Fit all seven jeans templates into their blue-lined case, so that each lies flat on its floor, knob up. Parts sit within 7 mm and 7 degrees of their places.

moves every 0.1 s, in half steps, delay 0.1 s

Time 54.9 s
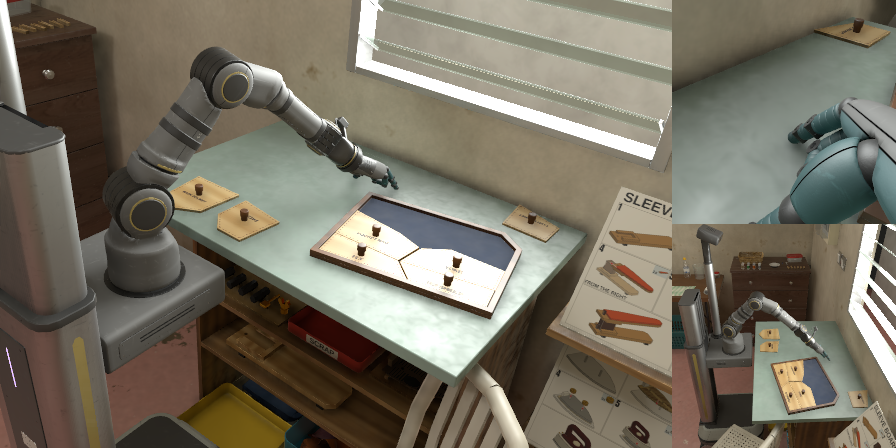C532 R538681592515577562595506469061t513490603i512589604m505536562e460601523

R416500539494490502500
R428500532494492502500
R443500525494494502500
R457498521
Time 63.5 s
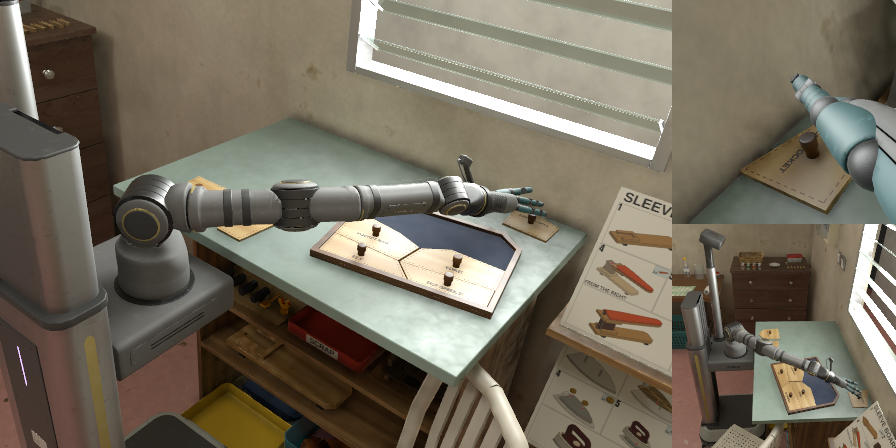C532 R608673562525546585596500471024t547587563i522618585m503629586e495653507

hold
R500500500
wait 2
R498508506
R495518510
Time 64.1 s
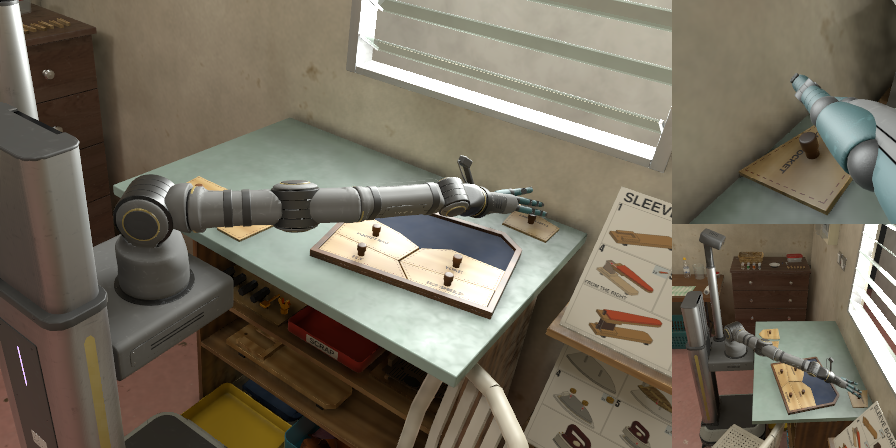C532 R608673562526545585596500471024t547587563i522618585m503629586e495654507

R495526510
R496526506
R498522504
R498514506
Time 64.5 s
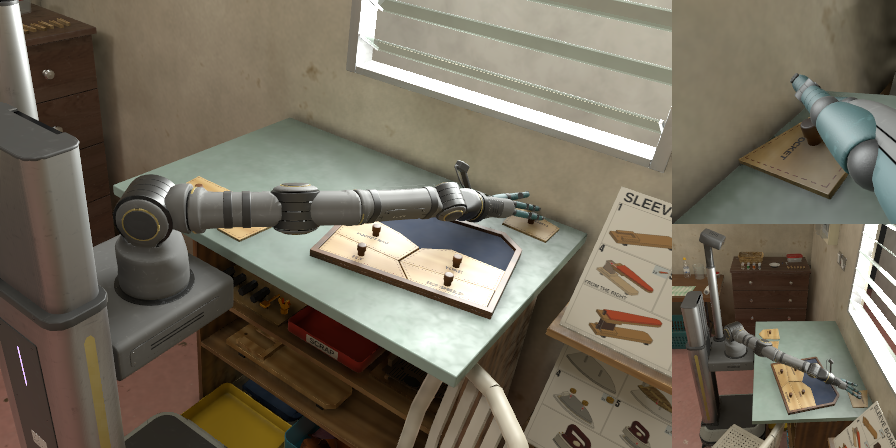C532 R608677564526545585596500471024t547587563i522618585m503629586e495654506

R496508508
R494504508
R492502506500498500500
R488500507498496500500
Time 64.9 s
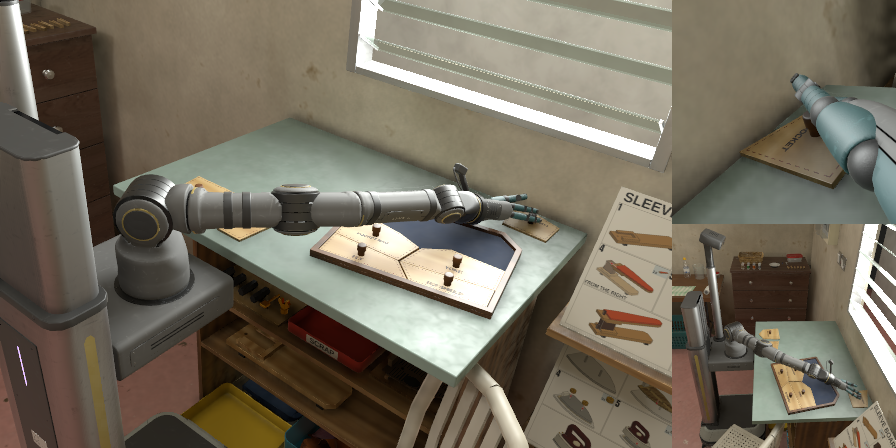C532 R607679565526545585596500471024t547587563i522618585m503629586e495655506

R484498505498492500500
R478498507496488500500
R472498508496484500500
R467500510496482502500
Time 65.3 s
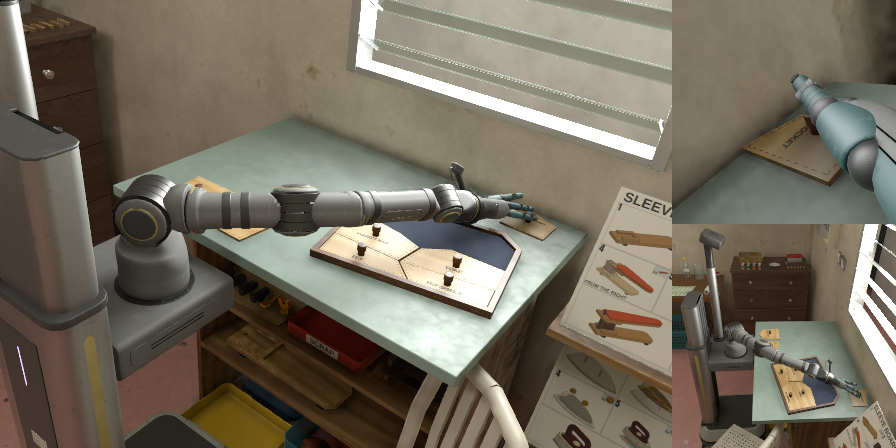C532 R604679566522546586597500476024t547587563i522618585m503629586e496653503

R461500512494478502500
R455500513494476502500
R453498513494474500500e500502462
R455498511494474500500
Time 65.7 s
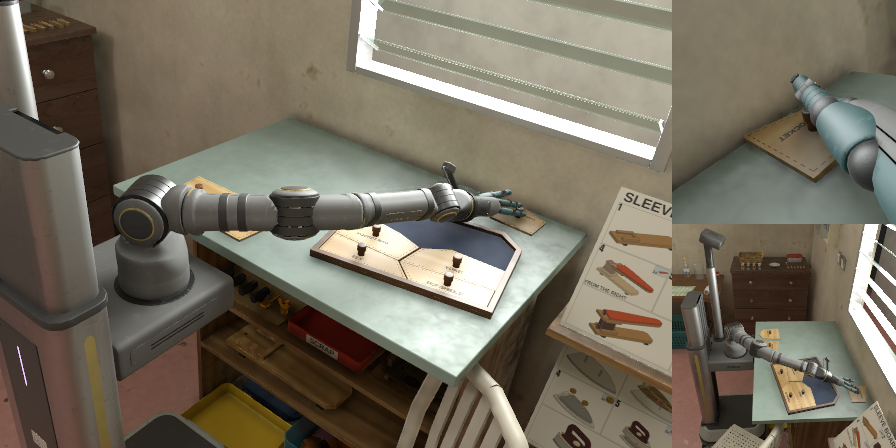C532 R598679568511549586599500487024t547587563i522618585m503629586e495652498

R459500511494476500500
R465500510494478500500
R472500508496482500500
R480500505498488500500
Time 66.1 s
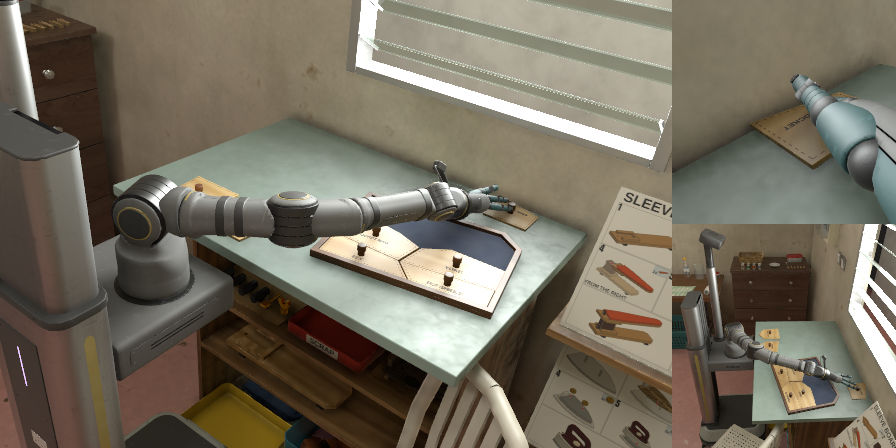C532 R591680569500552585600500500024t547587563i522618585m503629586e495652493

R488498503
hold
hold
hold
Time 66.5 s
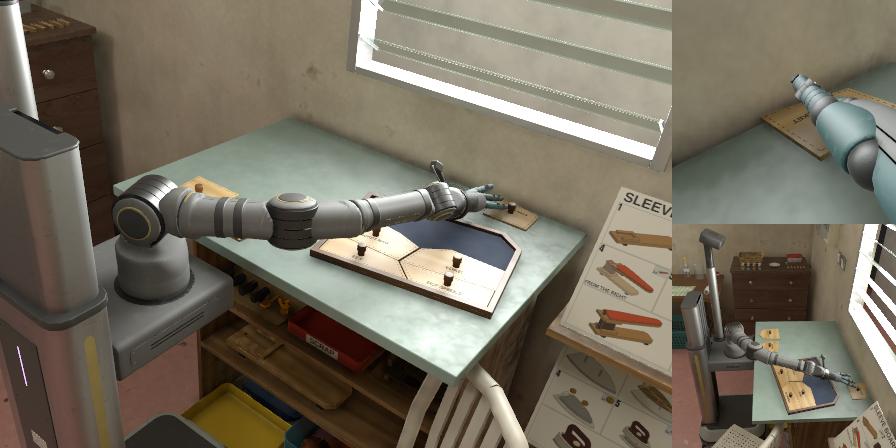C532 R589679570496553585600500504024t547587563i522618585m503629586e495653491

R498490498
R498480498502500502500
R510468501506504504500
R526466504512508505500
R541470508521514509500
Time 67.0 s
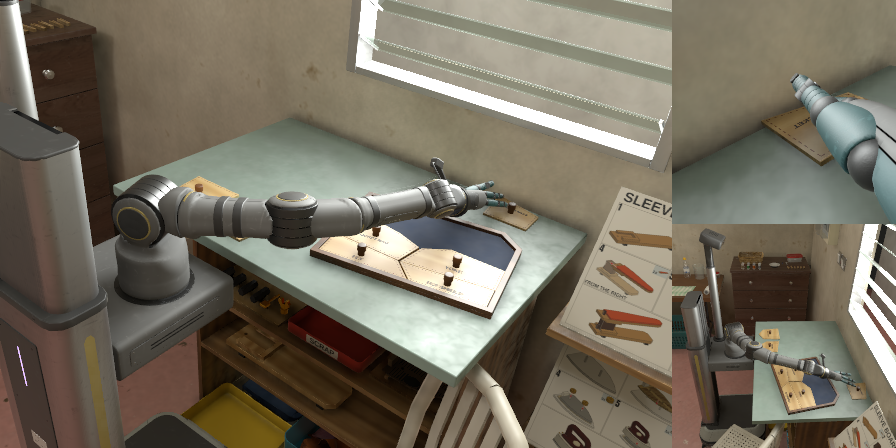C532 R589677569496552586600501504024t547587563i522618585m503629586e495651491

R549478507527516512500
R547492507527516512500
R538506506523514511500
R524520503514510505500
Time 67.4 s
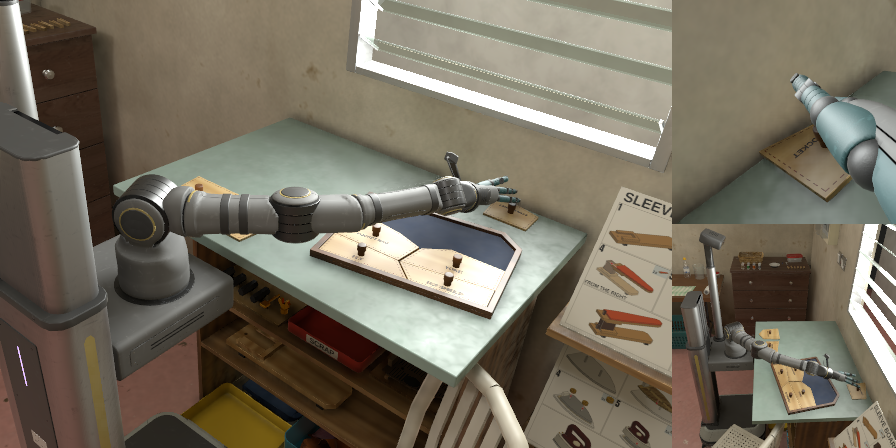C532 R596672571500540591600507497024t547587563i522618585m503629586e496654501

R512528501
R504526502
R500518504502502500500
R496510506
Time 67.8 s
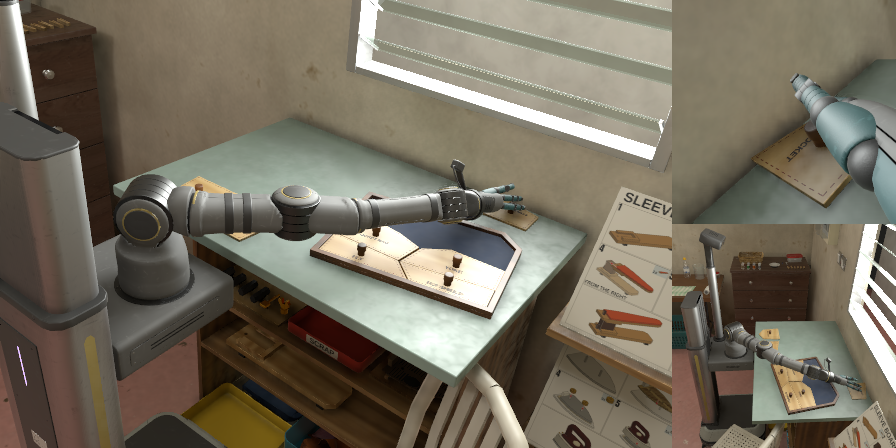C532 R599676571503535594599509493024t547587563i522618585m503629586e495658508

R494506508
R492502506500498500500
R491500509500496500500
R487498511500492500500
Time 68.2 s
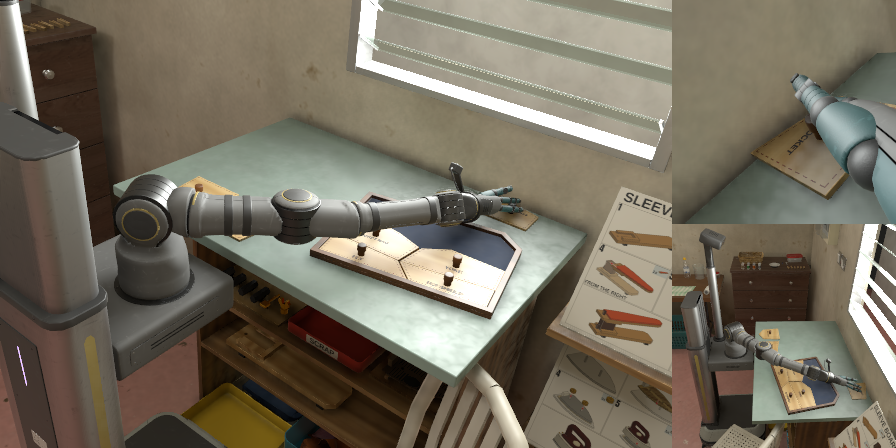C532 R599677572504534594599509493024t547587563i522618585m503629586e495659506

R483498513500490500500
R477500517500486500500
R471500520500484500500
R467498524500480500500
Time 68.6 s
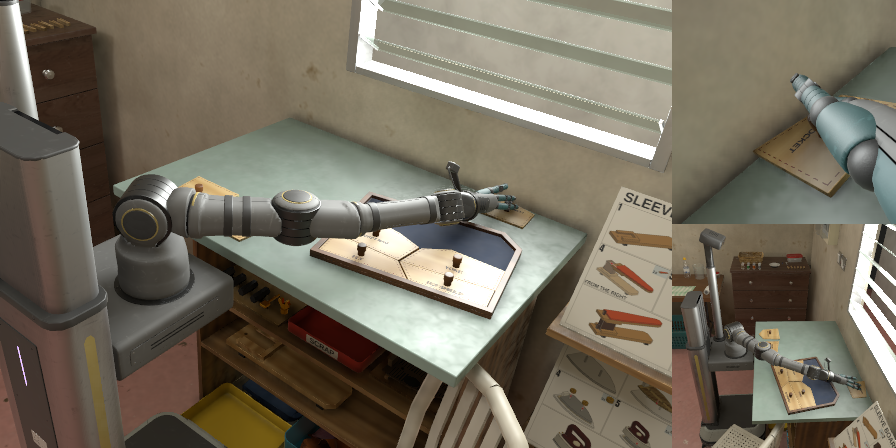C532 R596677574499534594600509498024t547587563i522618585m503629586e496659505

R462498526500478500500
R454498531498476500500
R448498531498474502500
R442496534498472502500
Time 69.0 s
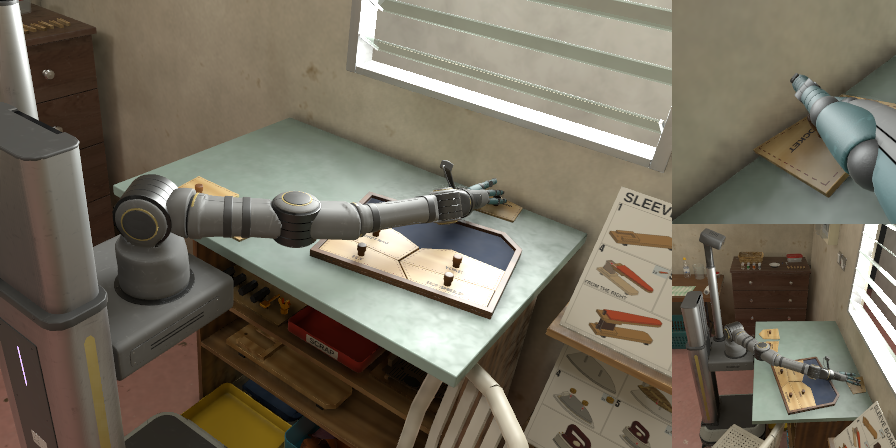C532 R590677578488534593599509509024t547587563i522618585m503629586e496659504

R440498534496472504500
R440498534496472502500
R440498532496474502500
R438496530496474502500
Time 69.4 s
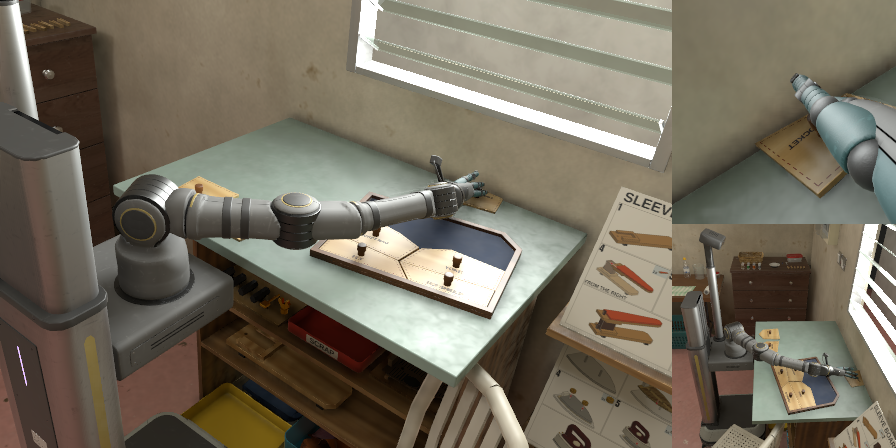C532 R580677584474536590596511524024t547587563i522618585m503629586e496658501

R436496530496476502500
R434496530496476502500e501500482
R432496530496478502500
R432496528496478502500
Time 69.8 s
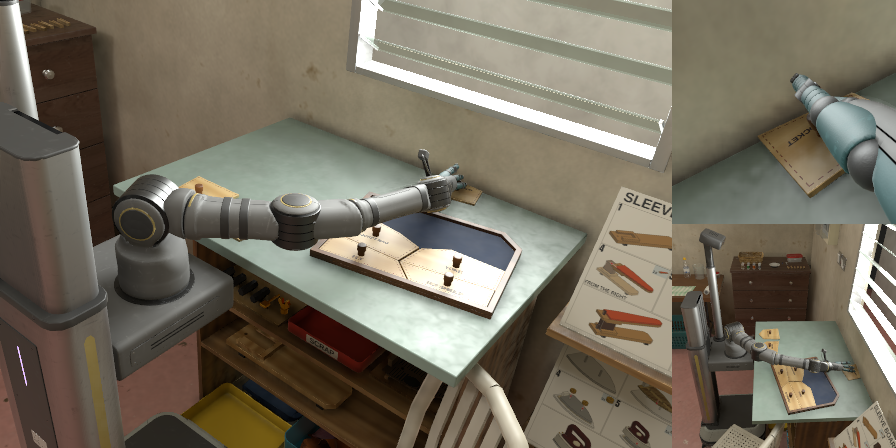C532 R569677588461537584592513537024t547587563i522618585m503629586e496657498

R430496528496478504500
R429498524494480502500
R427498524494482502500
R429496522494484502500e497494476
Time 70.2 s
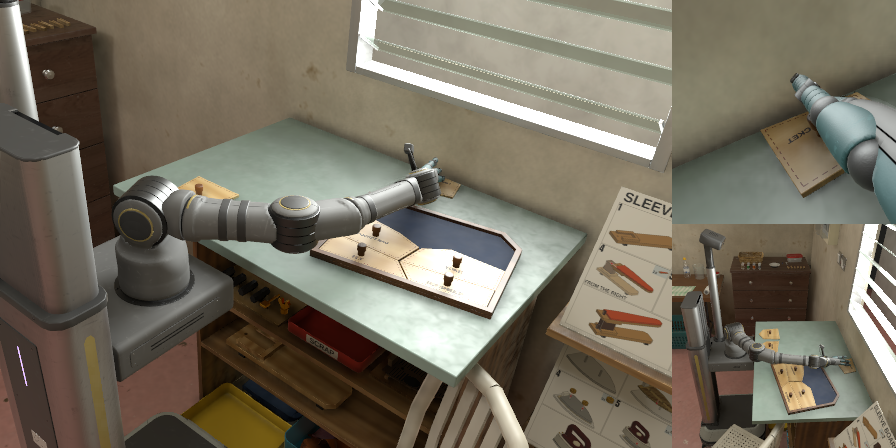C532 R557676593451538578587515547024t547587563i522618585m503629586e495656495

R429496520496484502500e497494478
R429496520496484502500e499492484
R429498518496486502500e499488484
R431498518496488502500
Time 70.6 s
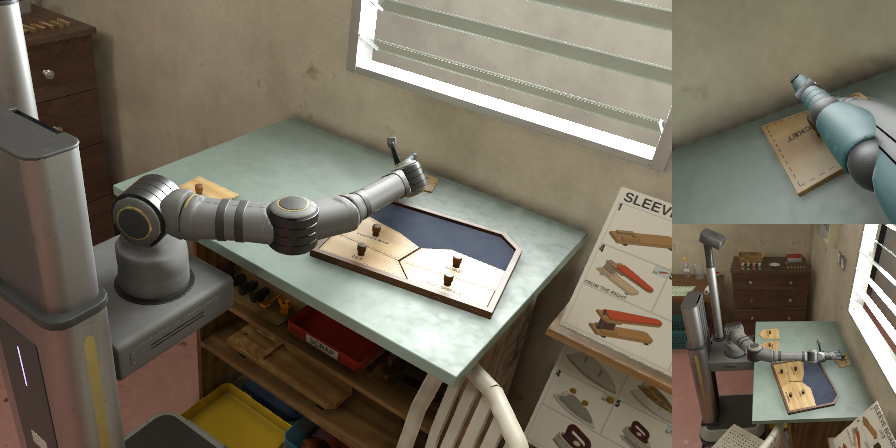C532 R546676596444540572582517554024t547587563i522618585m503629586e495655491

R435498516498490500500
R441498514498490500500
R451498511
R460498508500494500500
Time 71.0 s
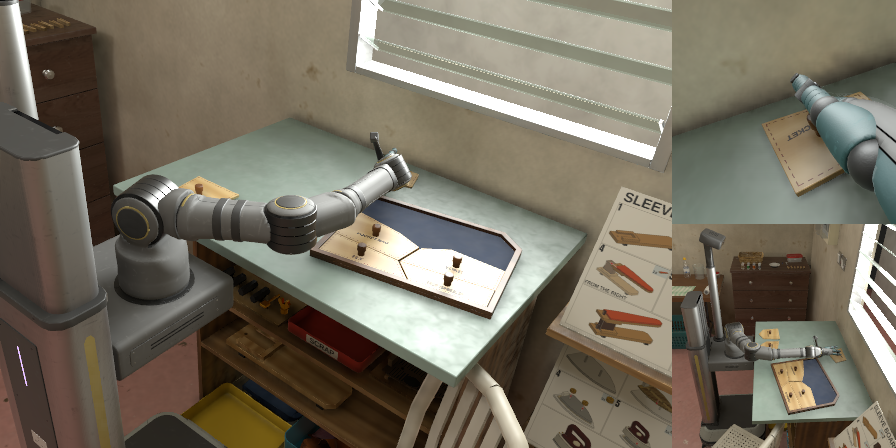C532 R535676599439541568579519559024t547587563i522618585m503629586e494652488

R470500506500496500500
R480500505
R488498503
R498494500
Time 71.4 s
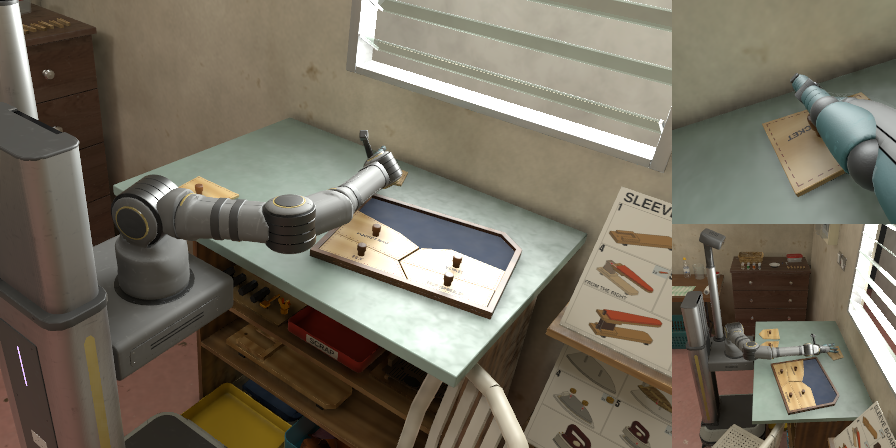C532 R529676600438541567577519561024t547587563i522618585m503629586e494651487

R504486500
R508474500
R506464500
R504462500
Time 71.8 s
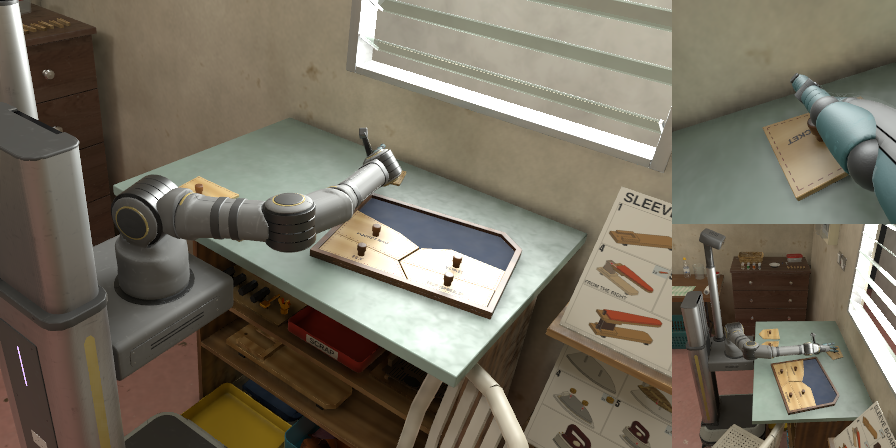C532 R529674600438541566577519561024t547587563i522618585m503629586e494650487

R502466500
R502478500
R500488500
hold
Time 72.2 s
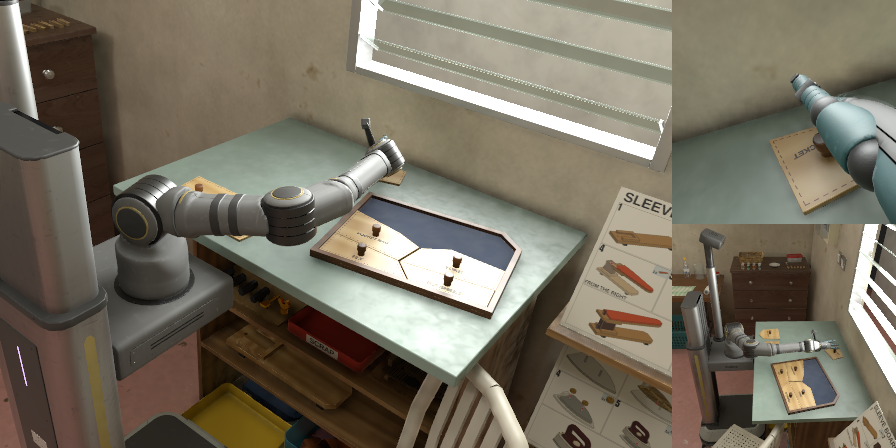C532 R530668600437541566577519561024t547587563i522618585m503629586e494647487

hold
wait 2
Rt509494503i499499501m500494506
Rt519473517i496489509m499462520
Rt512447532i493479515m500423507
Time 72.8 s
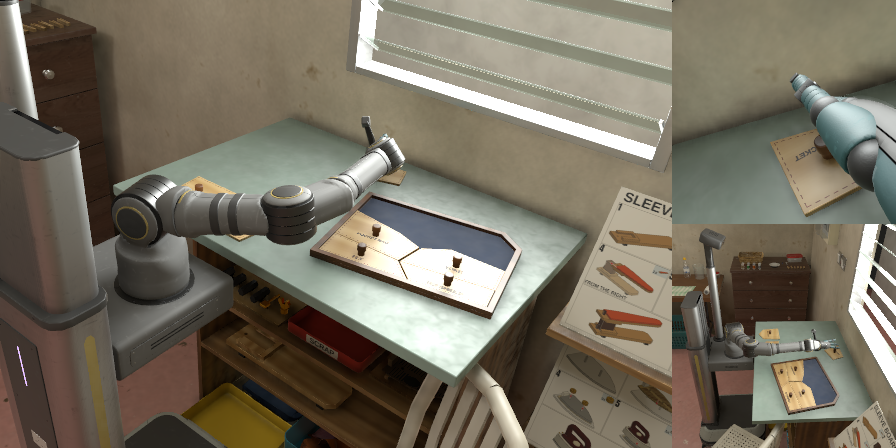C532 R530668600437541566577519561024t549586563i522617585m503627587e493647487

Rt483428538i493476515m502420475
Rt451426526i495484508m503449458
Rt458452511m502483468
Rt471474499i499497501
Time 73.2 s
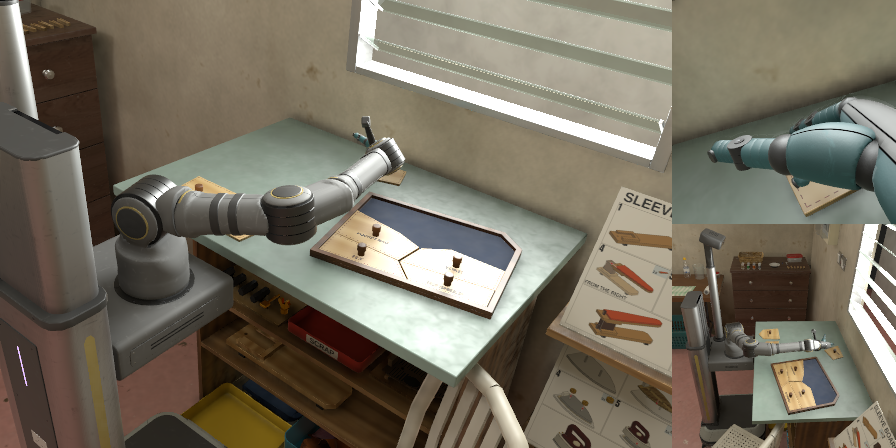C532 R530668600438541566577519561037t544516604i514592603m505540576e493647487

Rt489489497m500499496
R502500502t493501500i500497501
R508498502494506492500t496510501i500492502
R516496505485512485500t498515501i500487502
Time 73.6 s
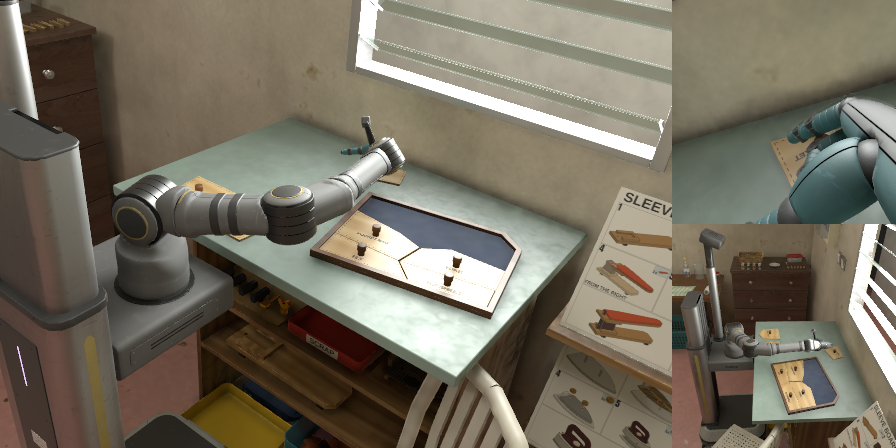C532 R530668600438541566577519561059t515491604i513588604m505537563e493647487

R525496509476520473500t499512500i500486501
R533494512468528466500t500509500i500489500e478406529
R541496514460534460500t500509499i500491499
R545496515453538459500t500506500i500492500
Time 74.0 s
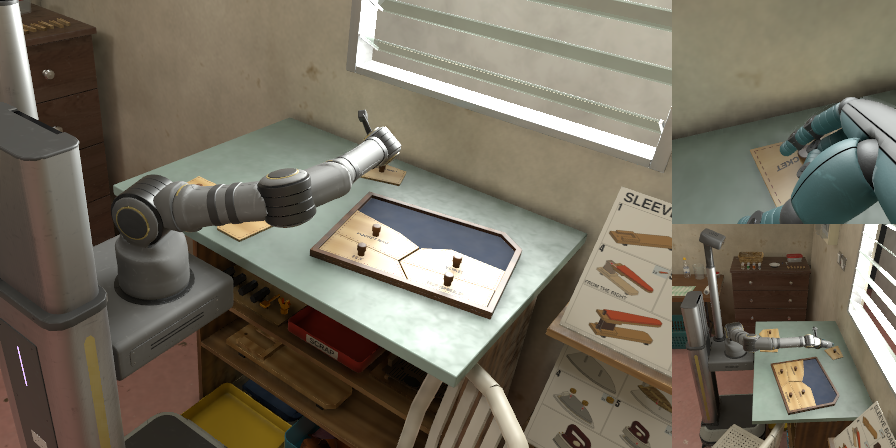C532 R533668601449555566584516551035t513507605i513573606m505536562e492638490

R545498515451538459500i500496500
R543500515456536463500t500501500i500498500
R537504512464530470500t500506499i500494499m500500498
R529508508473524478500t500499500i500499500m500501500
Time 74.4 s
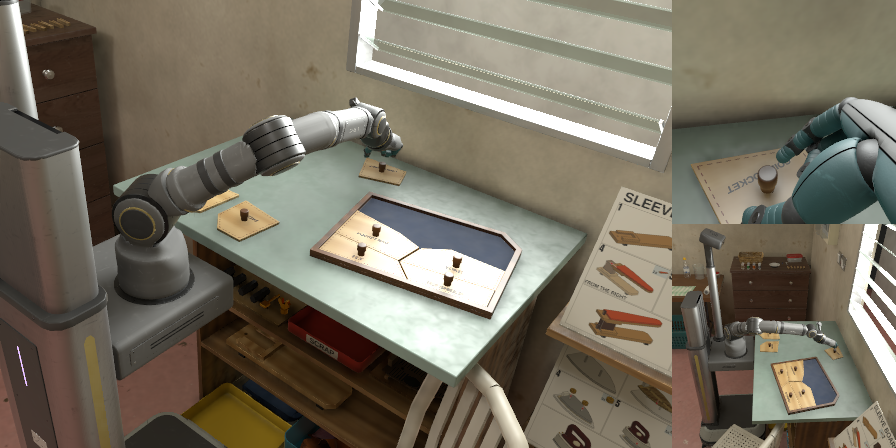C532 R541670603477579556595507530026t513513605i513566606m505536562e484620503

R518508505t500504500i500495500m500500499
Rt500499500i500502500m500500501
hold
hold
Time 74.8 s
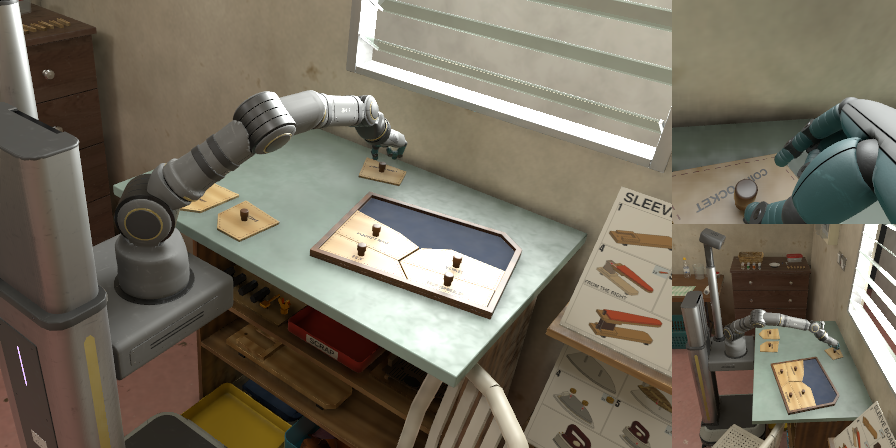C532 R545671604490587548598500520021t513516604i513562605m505537562e480616511

hold
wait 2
R498516508498502500500t500503500i500498500
R497532516t500505500i500496500
R495544522i500496500
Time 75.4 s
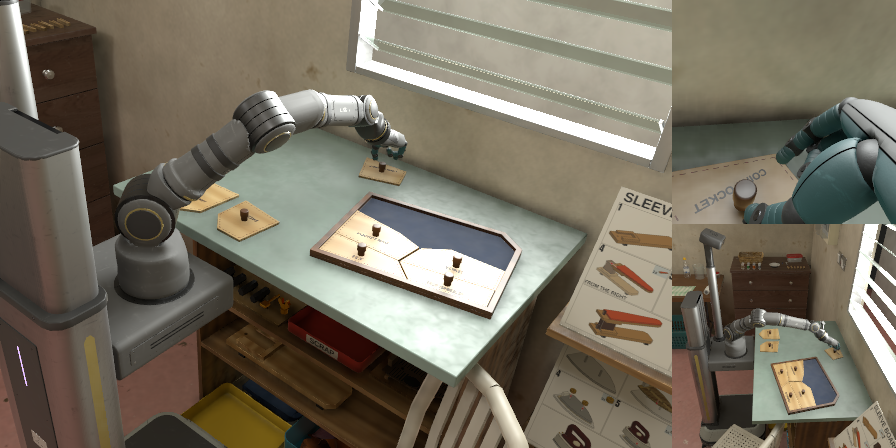C532 R546671604490587548598500520023t513515604i513564605m505537562e480616512

R495542522t500504500i500496500
R497528514t500504500i500496500
Ri500496500
R500504502t500504500i500496500
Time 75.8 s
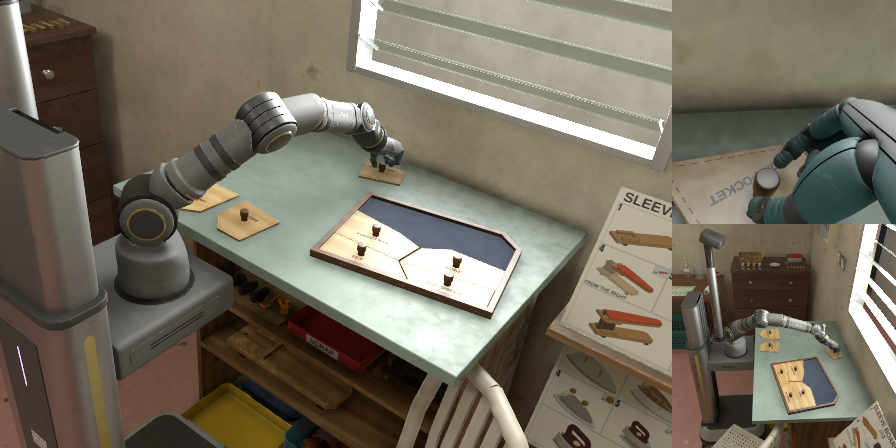C532 R545678607490588547598500519016t513520604i513559605m505537562e480618516

Rt500504500i500496500
Rt500504500i500496500
R500500500t500504500i500496500
Rt500504500i500496500
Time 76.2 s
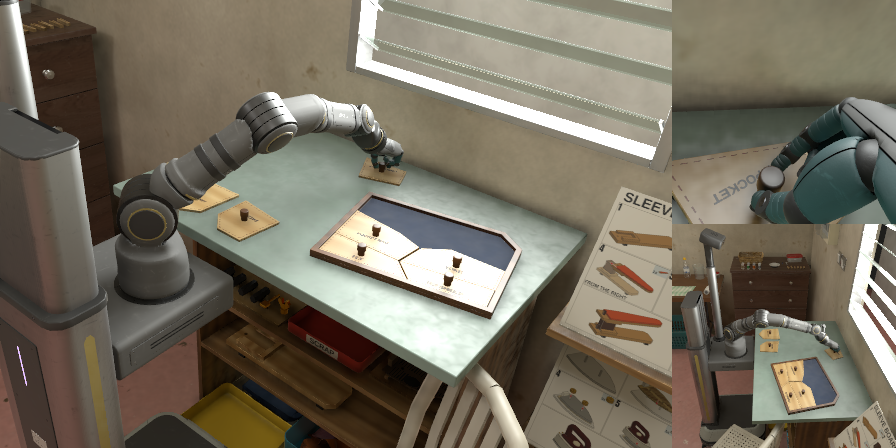C532 R545679608491588547598500519009t513524604i513555605m505537562e481618516

Rt500499500
R500488500t500503499i500496499
R500468500t500507498i501493498m500500497e498496492
R496444496500512500500t500509498e484480497
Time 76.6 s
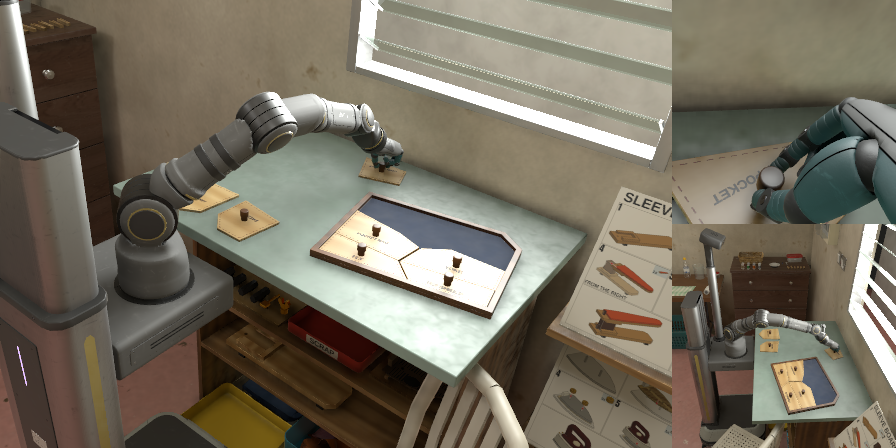C532 R545678608491588547598500519007t513525604i513552605m505537562e481618516

R490426493500532500500t501509498i501493498e460460508
R481426487500556500500i501492498m500500497e439446526
R475438485500574500500
R473454482500584500500m500500497
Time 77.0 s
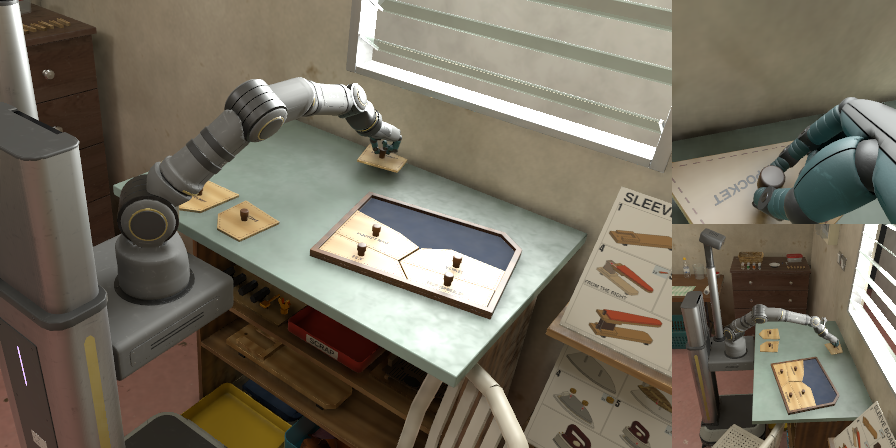C532 R543667606499588548600501500006t513527604i513552605m505537558e476613517

R473470482500590498500
R473484482500592498500m500500497
R473498482500592498500
R473512484500590498500
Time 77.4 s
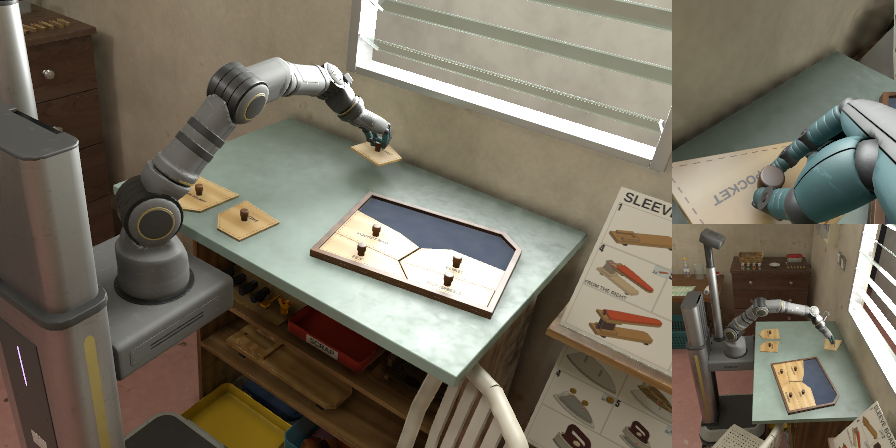C532 R539663603522588543588501453006t513526604i513552606m505537555e467609525

R475524485500584498500m500501498
R477536487498574498500e508558566
R481546489498562500500
R485550491498544500500
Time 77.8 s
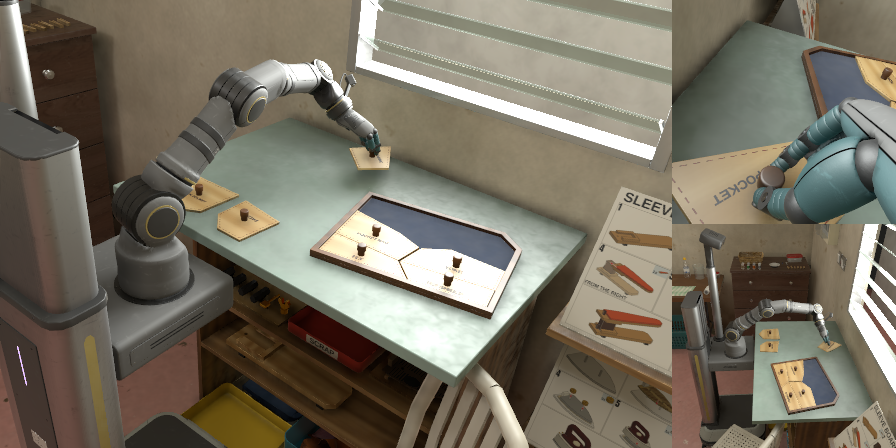C532 R536667601539587529558501419006t513526604i513552606m505538553e466615536

R492546494500526500500
R496536496500514500500
hold
hold
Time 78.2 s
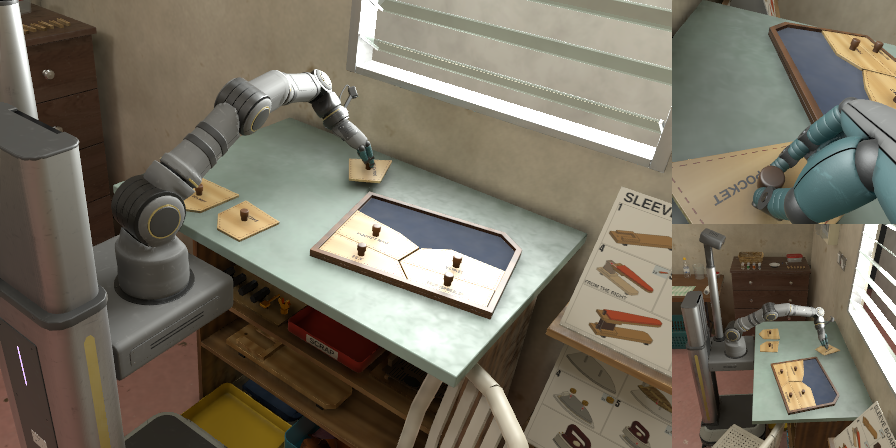C532 R535674600543587522545501411006t513526604i513552606m505538553e467621541

R500502500
hold
hold
R502506498498502498500
R502512498496504498500
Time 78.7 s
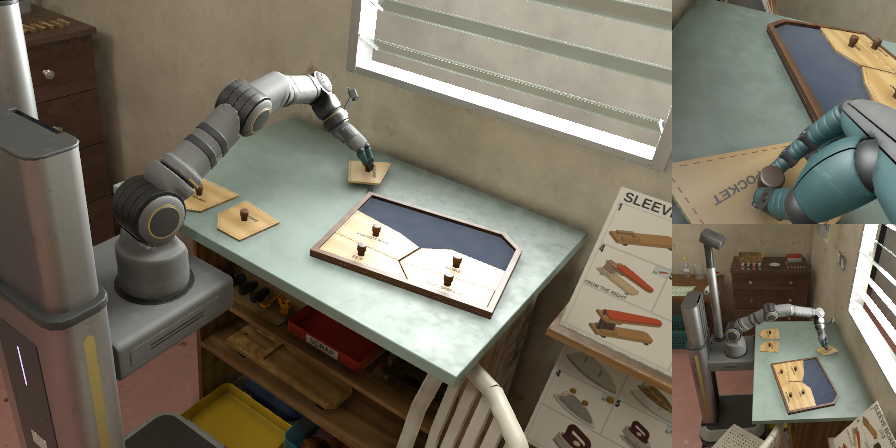C532 R535675600543587522544501410006t513526604i513552606m505538553e467622542

R502518498
R500520500498502498500
R500516498
R500512498
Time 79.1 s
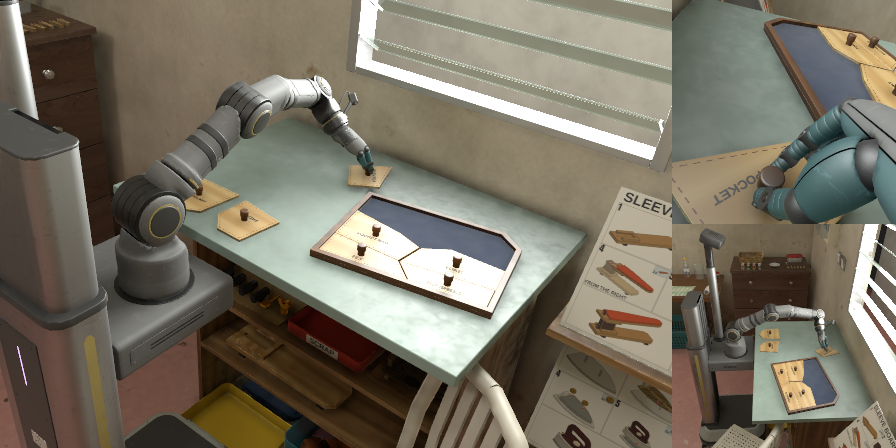C532 R535677599545587520543499410006t513526604i513552606m505538553e467624543

hold
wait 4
Rt500504499i500496499
R502502500502500498500t499500500i500500501
Rt500499500i500501500
